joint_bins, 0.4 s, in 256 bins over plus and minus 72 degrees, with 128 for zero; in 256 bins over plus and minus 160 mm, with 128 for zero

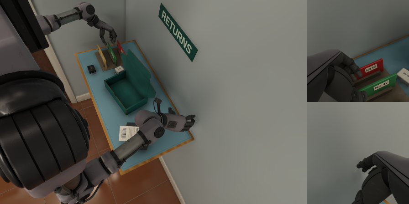R joints -13 1 110 148 39 -87, 504 -216 176, 73 24 -64, 43 -89 15, 96, tips 15 -12 123, 26 105 124, 5 106 125, -16 106 122, -40 102 103. L joints 8 33 78 63 -59 -21, 496 416 113, -6 -31 -95, -98 21 0, 30, tips 15 -24 124, 22 -69 126, 5 -69 125, -13 -70 122, -33 -70 110. Torso joints 668. Base. Camera 85 -358 912, 41 31 -86, 78 -61 14

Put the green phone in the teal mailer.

128 128 128 128 128 128 255 128 128 128 128 128 128 128 128 128 128 128 128 128 128 128 131 128 124 129 127 125 81 128 128 128 128 128 128 128 128 128 128 128 128 128 128 128 128 128 128 128
